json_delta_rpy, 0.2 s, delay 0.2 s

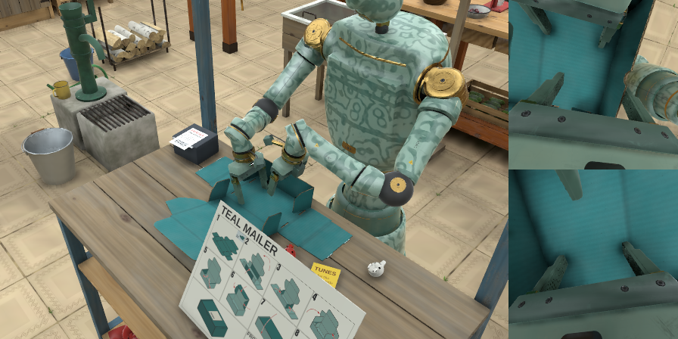R 496 -77 17, -3 26 -97, 99 13 0, 94. L 437 -3 70, 3 -26 -96, -99 -13 0, 94. Base. Camera 1201 858 1001, -48 -63 -61, -79 61 -1

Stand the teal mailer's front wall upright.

{"left": {"position": {"x": -16.3, "y": -1.4, "z": -0.1}, "rotation": {"roll": 0.0, "pitch": 0.1, "yaw": -0.5}, "grip": 0.35}}
